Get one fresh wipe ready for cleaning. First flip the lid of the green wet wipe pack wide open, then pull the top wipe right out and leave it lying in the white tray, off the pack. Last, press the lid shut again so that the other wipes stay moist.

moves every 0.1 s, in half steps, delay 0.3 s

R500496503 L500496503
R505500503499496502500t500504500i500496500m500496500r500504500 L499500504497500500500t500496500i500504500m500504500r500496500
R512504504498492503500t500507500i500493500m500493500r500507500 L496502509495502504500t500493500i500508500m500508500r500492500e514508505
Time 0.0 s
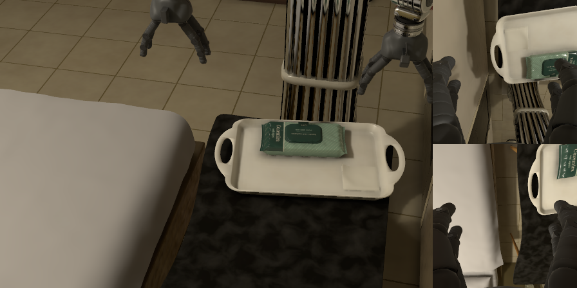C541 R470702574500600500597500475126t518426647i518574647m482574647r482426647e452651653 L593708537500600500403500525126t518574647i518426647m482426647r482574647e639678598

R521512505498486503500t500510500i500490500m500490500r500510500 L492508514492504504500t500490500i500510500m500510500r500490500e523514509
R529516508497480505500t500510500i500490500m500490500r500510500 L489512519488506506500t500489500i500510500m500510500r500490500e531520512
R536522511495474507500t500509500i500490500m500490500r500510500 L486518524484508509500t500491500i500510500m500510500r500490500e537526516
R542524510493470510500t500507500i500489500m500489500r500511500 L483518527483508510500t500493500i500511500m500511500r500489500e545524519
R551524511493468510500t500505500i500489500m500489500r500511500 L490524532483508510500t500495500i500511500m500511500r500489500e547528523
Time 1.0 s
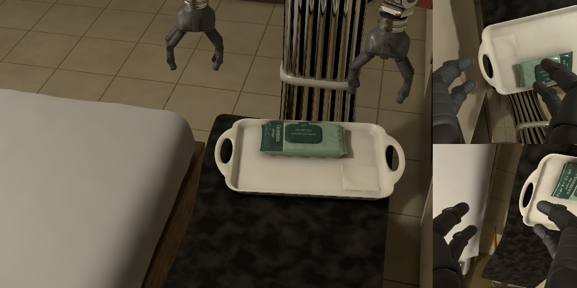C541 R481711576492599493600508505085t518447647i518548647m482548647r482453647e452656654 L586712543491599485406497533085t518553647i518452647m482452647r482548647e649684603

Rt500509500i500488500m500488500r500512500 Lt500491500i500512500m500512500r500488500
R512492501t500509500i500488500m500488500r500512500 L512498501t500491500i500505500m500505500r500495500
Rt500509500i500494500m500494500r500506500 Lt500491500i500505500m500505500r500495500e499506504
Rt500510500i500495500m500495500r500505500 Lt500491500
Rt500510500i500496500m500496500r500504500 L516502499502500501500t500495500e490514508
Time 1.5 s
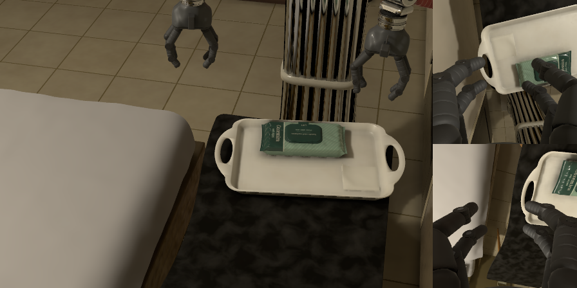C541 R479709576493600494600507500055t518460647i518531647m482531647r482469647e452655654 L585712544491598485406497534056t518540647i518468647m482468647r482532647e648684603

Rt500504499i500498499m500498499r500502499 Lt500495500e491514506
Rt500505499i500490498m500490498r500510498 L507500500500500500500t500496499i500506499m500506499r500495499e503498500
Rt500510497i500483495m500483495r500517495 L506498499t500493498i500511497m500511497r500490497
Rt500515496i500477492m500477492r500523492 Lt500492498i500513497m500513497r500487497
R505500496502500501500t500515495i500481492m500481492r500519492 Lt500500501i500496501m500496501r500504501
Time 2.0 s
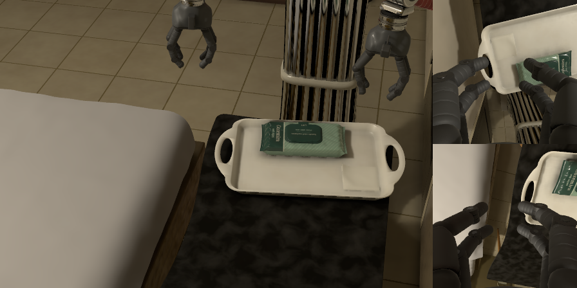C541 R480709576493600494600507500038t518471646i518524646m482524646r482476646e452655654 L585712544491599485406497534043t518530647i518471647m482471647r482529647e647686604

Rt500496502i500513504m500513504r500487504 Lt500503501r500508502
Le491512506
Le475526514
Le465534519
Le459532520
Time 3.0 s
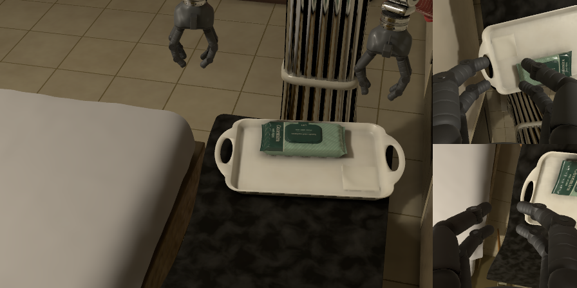C541 R480709575493600494600507500033t518475646i518524647m482524647r482476647e452655654 L586712543491598485406496534041t518529646i518471647m482471647r482529647e637693608

hold
hold
R508502503499494502500
R515508503498488503500
R525514506495482504500
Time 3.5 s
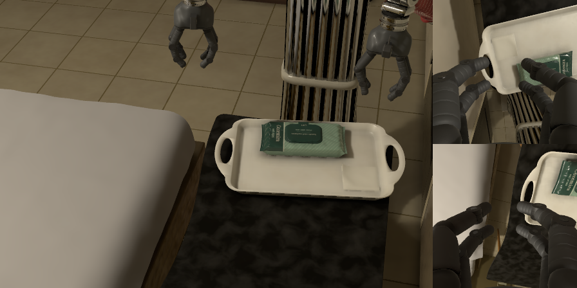C541 R480709575493600494600507500033t518475646i518524647m482524647r482476647e452655654 L586712543491598485406497534041t518529646i518471647m482471647r482529647e637693608

R531516507494478505500
R538520509494472505500
R543522508494468508500
R546524508494466508500
R549524507491464509500
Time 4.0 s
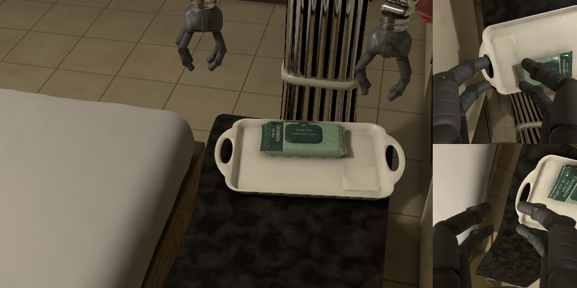C541 R486713576490599489598512517033t518475646i518524647m482524647r482476647e452657654 L586712543491598485406497534041t518529646i518471647m482471647r482529647e637693608

R549524507493464507500
R550522508493464507500
R550522508491466509500
R549524507491466509500
R550526508493464507500
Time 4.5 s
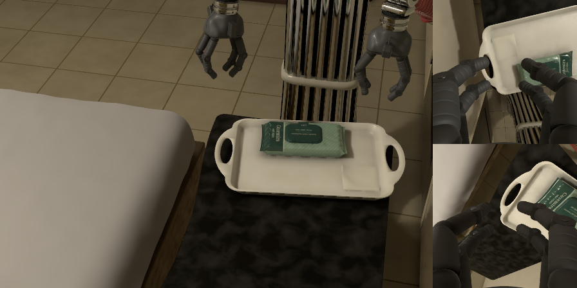C541 R499719577488597480587520545033t518475646i518524647m482524647r482476647e454660653 L586712543491598485406497534041t518529646i518471647m482471647r482529647e637693608

R550526508493464507500
R552528509491464509500
R551528507491466509500
R551530507494466508500
R553530508494466508500
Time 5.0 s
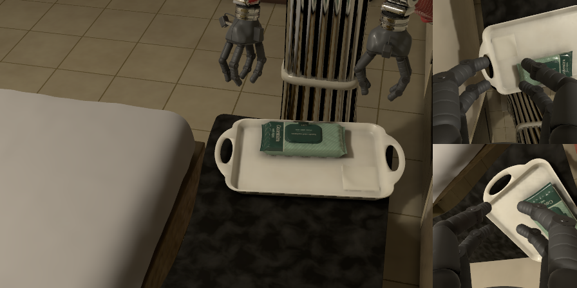C541 R511727578489594469567530568033t518475646i518524647m482524647r482476647e457664651 L586712543491598485406497534041t518529646i518471647m482471647r482529647e637693608

R552532509491466509500
R555534509491464509500
R555538509493464507500
R555542509493464507500
R554544511493464507500e524516487
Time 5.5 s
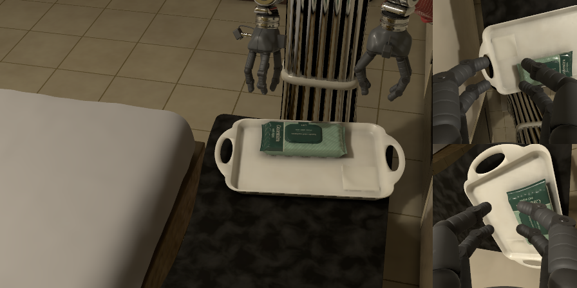C541 R525735580492591460541539582033t518475646i518524647m482524647r482476647e462669648 L586712543491598485406497534041t518529646i518471647m482471647r482529647e637693608

R555544509491466509500
R553546508491466509500
R550546508493468507500
R544542511495472507500
R535534510497478505500
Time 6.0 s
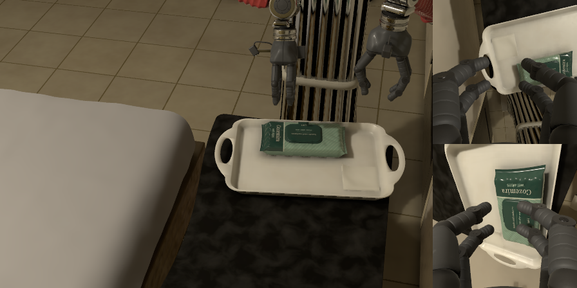C541 R539747581499588453511547588033t518475646i518524647m482524647r482476647e469674645 L586712543491598485406497534041t518529646i518471647m482471647r482529647e637693608

R525524506496484502500
R517518504496490502500
R508508503499494502500
hold
hold
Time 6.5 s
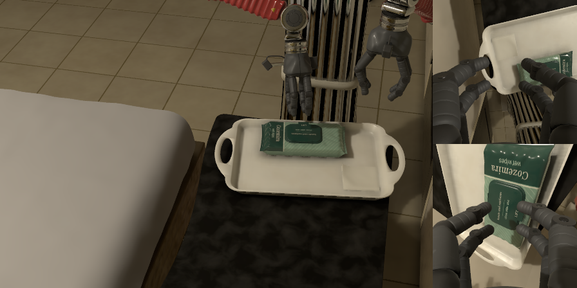C541 R547756583505587450493550586033t518475646i518524647m482524647r482476647e474678644 L586712543491598485406497534041t518529646i518471647m482471647r482529647e637693608

hold
hold
R502494501
hold
R500494503
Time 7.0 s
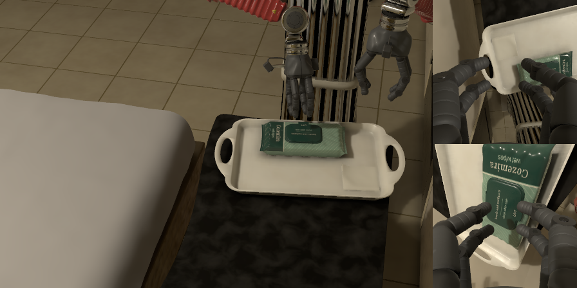C541 R548757583505587450492550586033t518475646i518524647m482524647r482476647e474678644 L586712543491598485406497534041t518529646i518471647m482471647r482529647e637693608

hold
hold
hold
R501508498
R502518497
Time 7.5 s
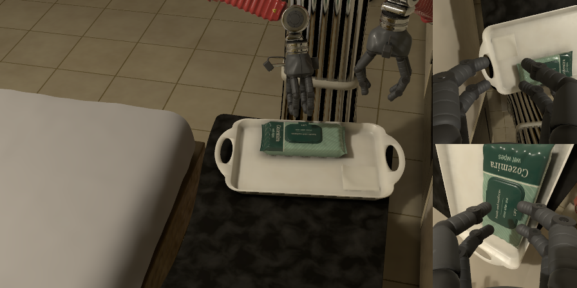C541 R548756583505587450492550586033t518475646i518524647m482524647r482476647e474678644 L586712543491598485406497534041t518529646i518471647m482471647r482529647e637693608

R504522498
R501518498
R500516500
R502516501
R502514501498502499500
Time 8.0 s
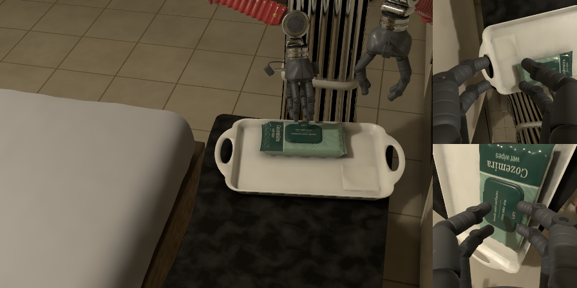C541 R548760582505587450492550586033t518475646i518524647m482524647r482476647e476680644 L586712543491598485406497534041t518529646i518471647m482471647r482529647e637693608

R499510502498506499500
R497508500500512497500
R497510500500516497500
R497510500498518499500i500504501
R496510499497520498500i500506501m500504501
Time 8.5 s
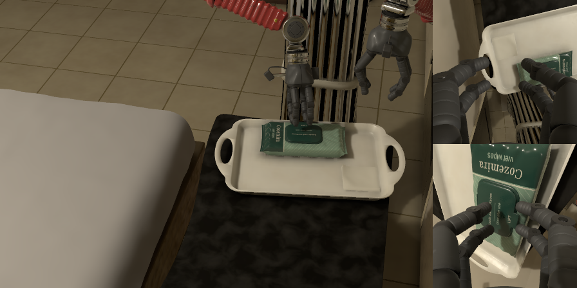C541 R548763582504586450496550586030t518475646i518521646m482522646r482476647e477682644 L586712543491598485406497534041t518529646i518471647m482471647r482529647e637693608

R496508499492520494500i500507502m500505502
R494508501490518490500i500509502m500506502
R492508501488518486500i500510503
R492508501487518484500i500512503m500506503
R492508501484518481500i500513504
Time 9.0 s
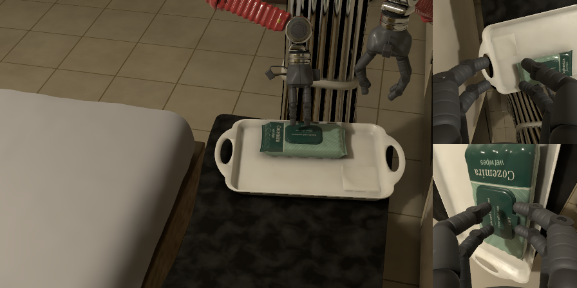C541 R547764582500584446512554584027t518475646i518519645m482522645r482476647e478686647 L586712543491598485406497534041t518529646i518471647m482471647r482529647e637693608

R489510502485518480500i500515504
R491510503485518480500i500517504
R489510502486520478500i500519504
R489508502489518478500i500521505
R489504502489516480500i500524505m500498500
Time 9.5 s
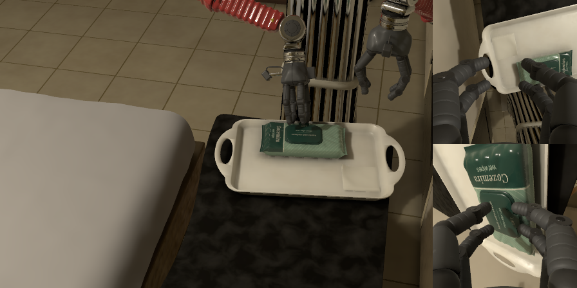C541 R546763582505577436532559574025t518475646i518517644m482528648r482476647e474691654 L586712543491598485406497534041t518529646i518471647m482471647r482529647e637693608

R494500505487512491500i500526505m500495499
R499494509484508506500i500527505m500492498
R501488508483504520500i500527504m500491498
R501486506485500529500i500524503m500491498
R502484501487494532500m500492499
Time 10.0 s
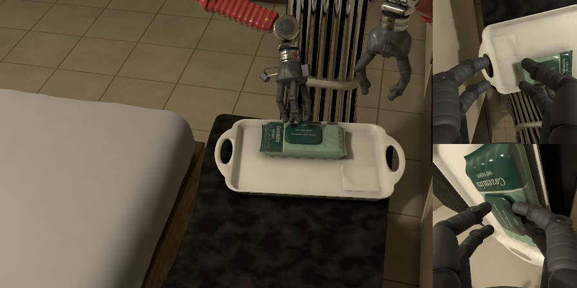C541 R545761583505569428546563563030t518475646i518522646m482531648r482476647e472696661 L586712543491598485406497534041t518529646i518471647m482471647r482529647e637693608

R502484501489490534500i500514501
R503482500492486533500i500502500
R504482498494484530500i500486499
R503486500497490518500i500482498m500502500
R502494501m500503500
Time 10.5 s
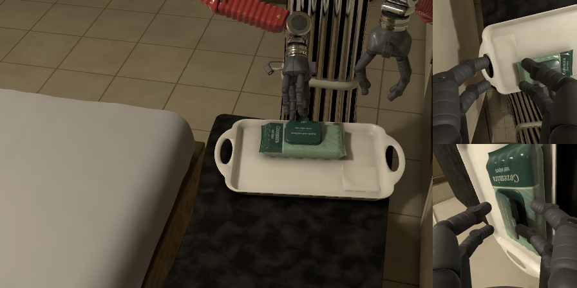C541 R545757584492560421522579558052t518475646i518543649m482521646r482476647e477697657 L586712543491598485406497534041t518529646i518471647m482471647r482529647e637693608

Ri500492498
Rm500502500
R500498503499500502500
R501506506500496507500
R501512508500492510500
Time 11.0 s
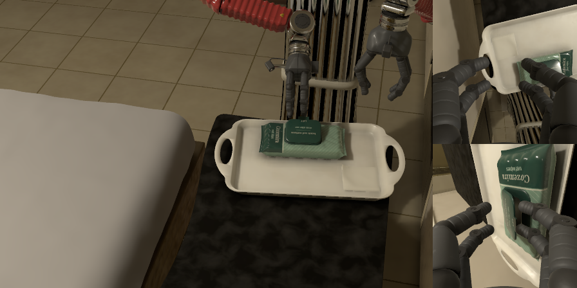C541 R545756583491559420513581558034t518475646i518525647m482524646r482476647e477695656 L586712543491598485406497534041t518529646i518471647m482471647r482529647e637693608

R501514506500492507500
R500512497
R498508486
R498500474
R496496471
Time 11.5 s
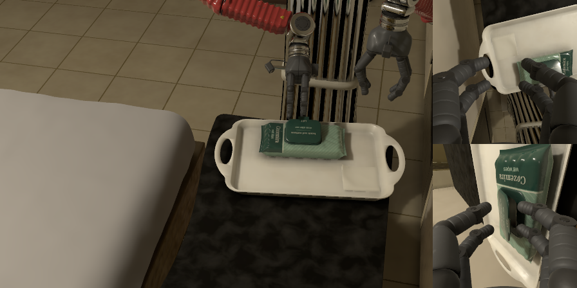C541 R545759584491558419507581558033t518475646i518525646m482524646r482476647e478696656 L586712543491598485406497534041t518529646i518471647m482471647r482529647e637693608

R496494471
R498486479
R498476486
R499466484e497480483
R499460477
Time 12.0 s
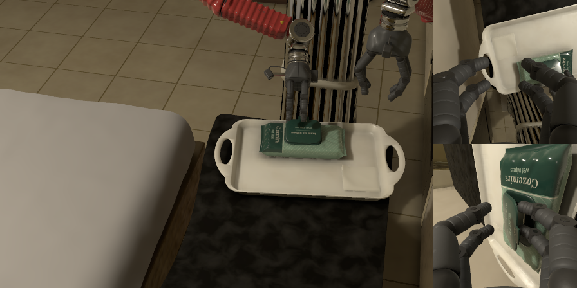C541 R544759577491558419507581558033t518475646i518525646m482524646r482476647e479694653 L586712543491598485406497534041t518529646i518471647m482471647r482529647e637693608

R497460469
R496464461
R496472453
R495482451
R494498452
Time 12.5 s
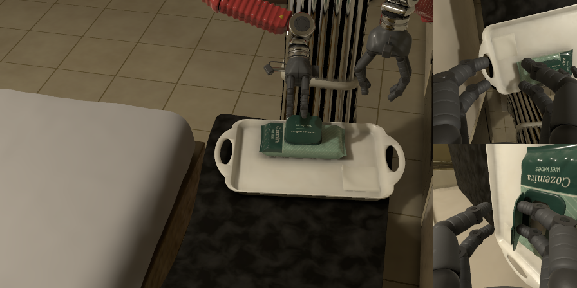C541 R544750570491558419507581558033t518475646i518525646m482524646r482476647e478689649 L586712543491598485406497534041t518529646i518471647m482471647r482529647e637693608

R494508457
R495516465
R497520473
R497520481
R499514487500502500500t500501500i500499500m500499500r500502500
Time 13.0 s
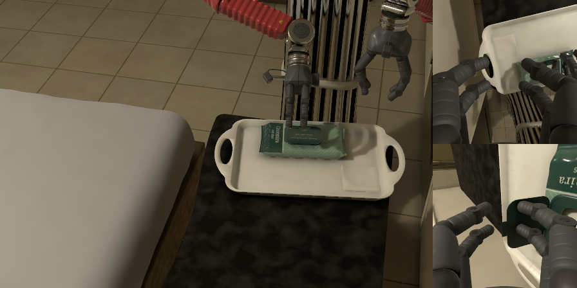C541 R542750558491558419507581558033t518475646i518525646m482524646r482476647e482687645 L586712543491598485406497534041t518529646i518471647m482471647r482529647e637693608

R502502501502508494500t500504500i500495500m500495500r500505500
R502490514502514487500
R507488522504524476500t500504500i500495500m500495500r500505500
R510494524507534469500t500504500i500496500m500496500
R514498525508546457500t500506498i500491497m500491497r500510497
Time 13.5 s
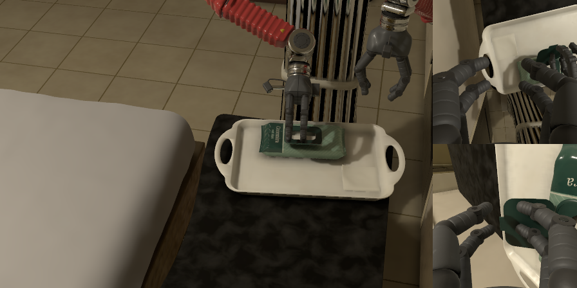C541 R542753556490560420513580558027t518478646i518522646m482521646r482479647e484689645 L586712543491598485406497534041t518529646i518471647m482471647r482529647e637693608

R514500525510554451500t500501500i500499500m500499500r500501500
R514500525509558448500t500501500i500498500m500498500r500503499
R514500525509558448500t500507498i500490497m500490497r500510496
R513504526509558448500t500499501i500501501m500502501r500498501
R512506525509554448500t500499501m500503501
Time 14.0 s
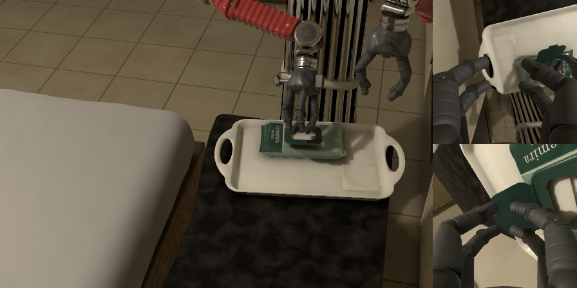C541 R545753562484570431563561548017t518483646i518516646m482516646r482485646e489696649 L586712543491598485406497534041t518529646i518471647m482471647r482529647e637693608

R512510525509554448500
R510512524510552451500
R508512520509546460500e512522521
R505510513507538466500
R503510507504526476500
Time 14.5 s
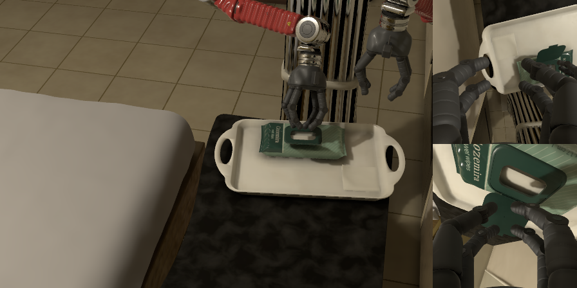C541 R548756569489583445597520511017t518483647i518516647m482516646r482484647e494705656 L586712543491598485406497534041t518529646i518471647m482471647r482529647e637693608

R500508503501518484500
R499504502500508493500
hold
R499496502500500500500
hold
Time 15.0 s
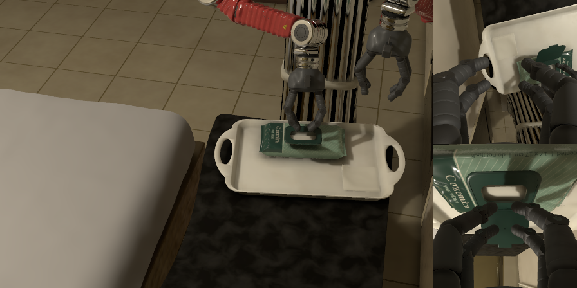C541 R549759570494586450599500489017t518483647i518517647m482517646r482483647e495708659 L586712543491598485406497534041t518529646i518471647m482471647r482529647e637693608

R502498501
R500510500
R500522500
R502526501
R502524501
R500522503
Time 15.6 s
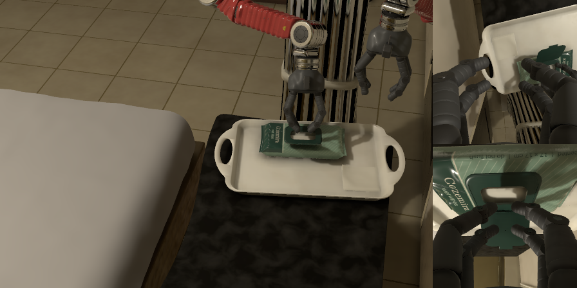C541 R549762570494586450599500489017t518483647i518517647m482517646r482483647e496708659 L586712543491598485406497534041t518529646i518471647m482471647r482529647e637693608

R500516503
R500508503501500498500
R502502501
R500500500502500501500
R500500500t500502500i500499500m500499500r500502500
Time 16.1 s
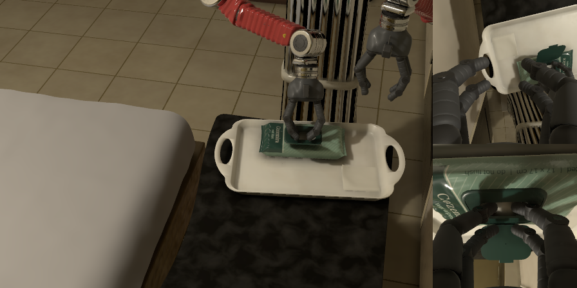C541 R549767570495586450599500489017t518483647i518516646m482517646r482483647e497709660 L586712543491598485406497534041t518529646i518471647m482471647r482529647e637693608

Rt500505500i500496500m500496500r500505500
R500500503
Rt500505500i500496500m500496500r500506500
Rt500505500i500495500m500495500r500506500
Rt500505500r500506500
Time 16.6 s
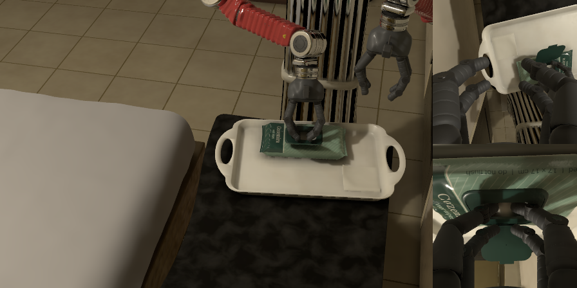C541 R549767570495587451599500489011t518487647i518514646m482514646r482487647e497709660 L586712543491598485406497534041t518529646i518471647m482471647r482529647e637693608

Rt500505500i500495500m500495500r500506500
Rt500505500i500495500m500495500r500506500
Rt500505500i500495500m500495500r500506500
Rt500506500i500495500m500495500r500506500
Rt500502499i500498499m500494499r500505499
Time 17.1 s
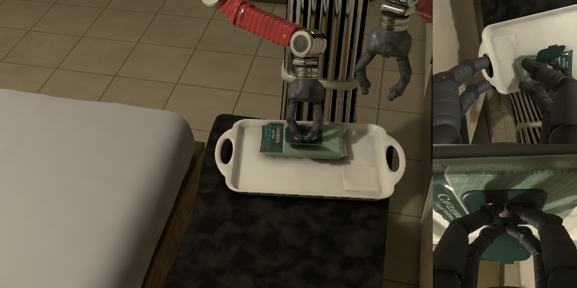C541 R549767570494587451599500489000t518493647i518509647m482509647r482494647e497709660 L586712543491598485406497534041t518529646i518471647m482471647r482529647e637693608

Rm500492499
Rt500508496i500490496m500490496r500511495
Rt500518491i500477488m500477487r500525485
Rt500526485i500465479m500466477r500537475
Rt500529483i500461475m500463473r500540471
hold
Rm500464474
Ri500461475r500538472
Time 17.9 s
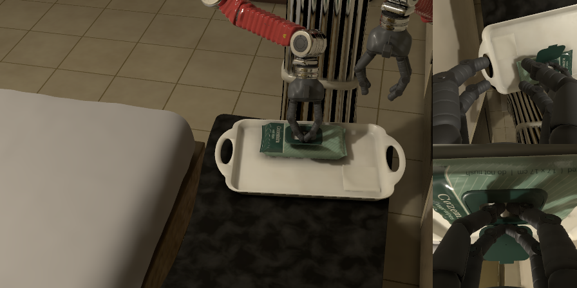C541 R549767570494587451599500489000t518495647i518510647m482506647r482496648e497709660 L586712543491598485406497534041t518529646i518471647m482471647r482529647e637693608

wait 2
R499486502
R500470500
R500460500
R500458500
R499460502
R500462500
R500474500
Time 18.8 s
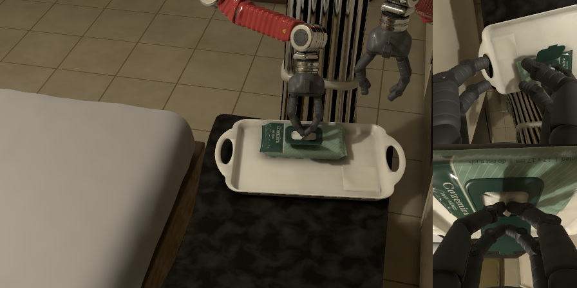C541 R549760570494587451599500489000t518495647i518510647m482506647r482496648e496708659 L586712543491598485406497534041t518529646i518471647m482471647r482529647e637693608

hold
R500496503
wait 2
Ri500462475m500465475
Rt500519488i500471483m500474483r500528481
Rt500502495i500490494m500494494r500506493
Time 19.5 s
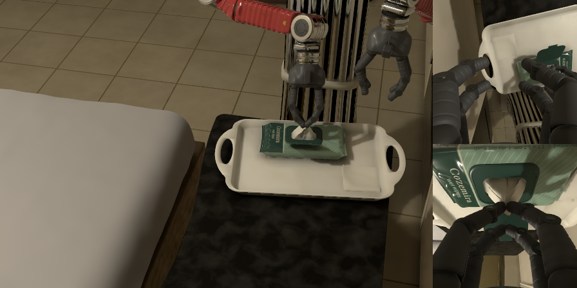C541 R549755570494587451599500489000t518495647i518510647m482506647r482496648e495707658 L586712543491598485406497534041t518529646i518471647m482471647r482529647e637693608

Rt500490499i500505499m500509499r500489498
Rt500489500i500508500m500510500r500487500
Rt500489501i500511501r500489501
Rt500495501i500506501
Rt500499500
Rt500501500i500499500
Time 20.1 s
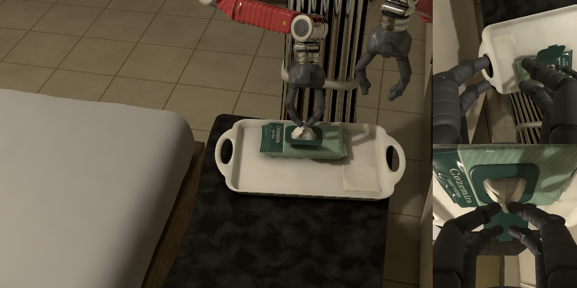C541 R549756570494587451599500489015t518484647i518515646m482514646r482486646e495707658 L586712543491598485406497534041t518529646i518471647m482471647r482529647e637693608

Rt500501500i500499500
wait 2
R501498491
R503500482
R502502480
R504506483
R501504491
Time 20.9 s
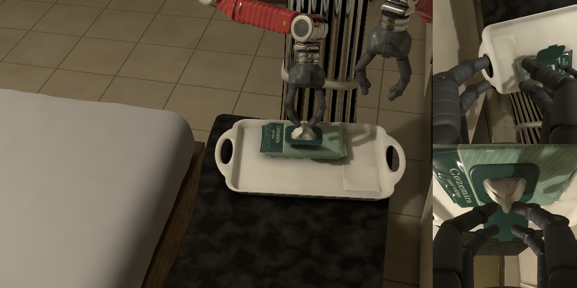C541 R549756569494587451599500489017t518483647i518516646m482516646r482484647e496706657 L586712543491598485406497534041t518529646i518471647m482471647r482529647e637693608

hold
hold
Rt500502500i500499500m500498500r500502500
Rt500505500i500495500m500495500r500505500
Rt500505500
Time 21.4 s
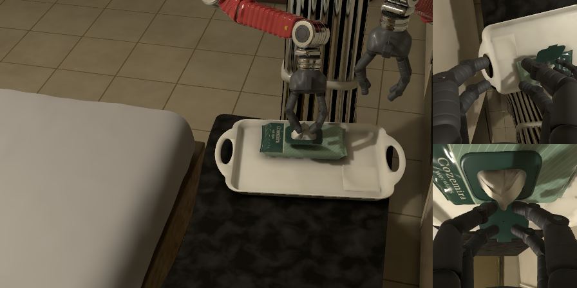C541 R549757566494587451599500489017t518483647i518516646m482516646r482484647e497706656 L586712543491598485406497534041t518529646i518471647m482471647r482529647e637693608

Rt500505500i500495500m500495500r500505500
Rt500505500i500495500m500495500r500505500
Rt500505500i500495500m500495500r500505500
Rt500505500i500495500m500495500r500505500
Rt500505500i500495500m500495500r500505500
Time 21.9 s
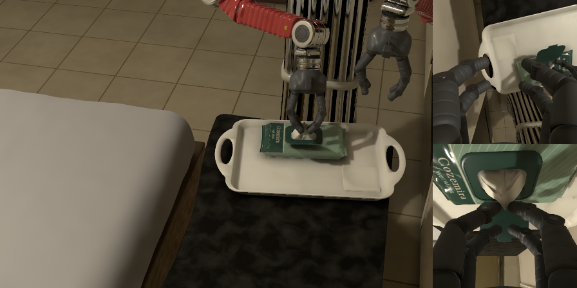C541 R549757566494587451599500489005t518490647i518511647m482510647r482489647e497706656 L586712543491598485406497534041t518529646i518471647m482471647r482529647e637693608

Rt500506500i500495500m500495500r500505500
Rt500507499i500494499m500494499r500506499
Ri500492499m500493499r500507499
Rt500513494i500482492m500484492r500516492
Rt500523487i500469482m500471482r500529482
